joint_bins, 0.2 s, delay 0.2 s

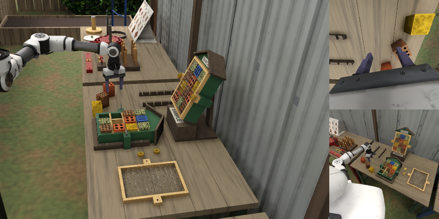R joints -48 95 95 83 84 85 63, 819 70 877, 0 0 -100, -99 13 0, 67. Torso joints 617. Base. Camera 37 -1408 1730, 53 68 -51, 81 -58 6

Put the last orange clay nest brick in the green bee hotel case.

126 127 129 107 127 129 143 156 128 128 128 128
